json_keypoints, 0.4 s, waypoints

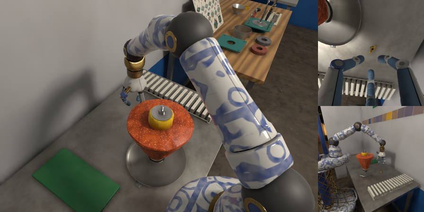R 562 -265 142, -1 1 -100, 94 -35 -1, 38, tips 0 -27 146, 23 14 146, -24 14 146. Base. Camera 182 244 767, 33 -63 -71, -85 -52 7
{"arm": {"points": [563.6, -266.4, 261.9, 535.1, -255.3, 142.3, 589.5, -275.3, 141.5], "thumb": [0.0, -26.7, 146.3], "index": [23.2, 13.8, 146.3], "middle": [-23.5, 13.5, 146.4]}, "base": [0.0, 0.0, 0.000]}

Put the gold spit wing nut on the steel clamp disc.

{"arm": {"points": [569.0, -271.3, 170.7, 543.9, -256.1, 50.8, 594.2, -284.6, 50.6], "thumb": [0.0, -26.4, 146.0], "index": [23.3, 13.8, 146.3], "middle": [-23.6, 13.6, 146.4]}, "base": [0.0, -0.1, 0.000]}
